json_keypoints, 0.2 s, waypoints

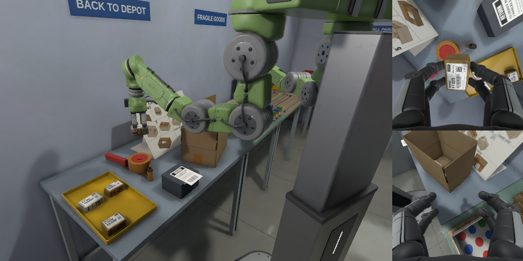R 580 -259 225, 6 71 -70, 100 -9 0, 80, tips 19 -48 147, 18 48 147, -18 48 147, -18 -48 146. L 485 398 236, 9 0 -100, -98 20 -9, 40, tips 18 27 146, 18 -28 146, -18 -28 146, -18 28 147. Base. Camera -355 609 614, 79 -46 -41, -49 -87 3
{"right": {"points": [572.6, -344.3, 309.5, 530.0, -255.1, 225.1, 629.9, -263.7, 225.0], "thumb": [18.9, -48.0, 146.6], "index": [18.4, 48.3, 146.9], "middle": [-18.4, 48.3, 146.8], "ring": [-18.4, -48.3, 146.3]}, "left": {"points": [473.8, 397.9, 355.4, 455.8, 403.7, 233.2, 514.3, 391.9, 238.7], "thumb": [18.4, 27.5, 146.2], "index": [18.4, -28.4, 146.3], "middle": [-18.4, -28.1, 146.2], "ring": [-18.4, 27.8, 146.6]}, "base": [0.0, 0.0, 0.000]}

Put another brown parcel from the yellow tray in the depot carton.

{"right": {"points": [572.6, -344.4, 309.6, 530.2, -255.1, 225.1, 629.7, -263.8, 225.1], "thumb": [18.2, -47.8, 146.8], "index": [18.4, 48.2, 147.0], "middle": [-18.4, 48.0, 146.9], "ring": [-18.4, -48.1, 146.9]}, "left": {"points": [483.2, 337.9, 356.8, 472.6, 342.2, 235.3, 515.0, 327.8, 239.4], "thumb": [18.4, 18.7, 143.8], "index": [18.4, -15.0, 142.9], "middle": [-18.4, -14.6, 142.8], "ring": [-18.4, 14.1, 143.1]}}
